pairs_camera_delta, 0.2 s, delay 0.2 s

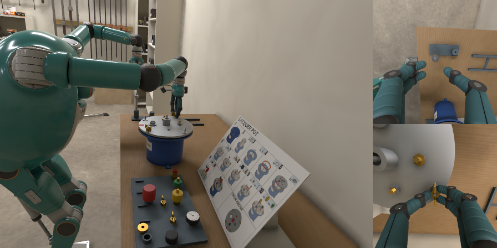R -48 -51 1138, -8 94 34, -32 -35 88, 9, tips 0 -15 145, 12 12 146, -12 9 147. L -304 -259 1429, -9 93 37, 97 -1 26, 34, tips 0 26 145, 12 -25 147, -12 -25 146. Base. Camera 561, 9 -93 -37

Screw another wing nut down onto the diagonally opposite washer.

R: position x=+0 y=+1 z=+0 rotation rx=+0.0 ry=+0.2 rz=+0.0 grip=+14 thumb thumb_x=+0 thumb_y=-9 thumb_z=+0 index index_x=+0 index_y=+10 index_z=+0 middle middle_x=+0 middle_y=+11 middle_z=+0 | L: position x=+0 y=+0 z=+0 grip=-1 thumb thumb_x=+0 thumb_y=+0 thumb_z=+0 index index_x=+0 index_y=+0 index_z=-1 middle middle_x=+0 middle_y=+0 middle_z=+0
